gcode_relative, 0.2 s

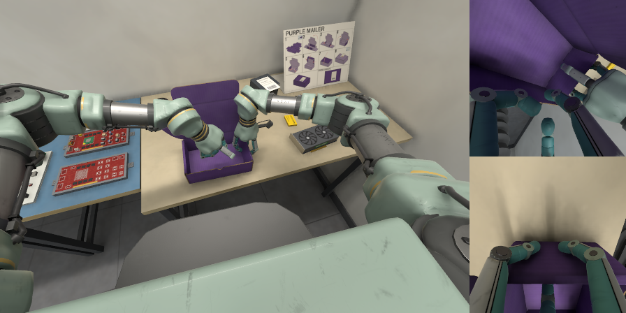R 527 -159 38, -1 0 -100, -88 48 1, 30, tips 0 -23 146, 21 16 147, -17 10 150. L 471 -64 116, 11 -45 -89, 89 -36 29, 11, tips 0 2 148, 16 -10 109, -17 -9 108. Base. Head -13 55. Camera 97 -16 628, 55 -12 -82, -22 -98 0

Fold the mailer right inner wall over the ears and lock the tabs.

T1 G91 G1 X-0.4 Y0.3 Z0.3 A0.0 B0.0 C0.0 S15.7
T2 G91 G1 X-6.4 Y-43.7 Z1.5 A-3.5 B-12.3 C-11.8 S9.8
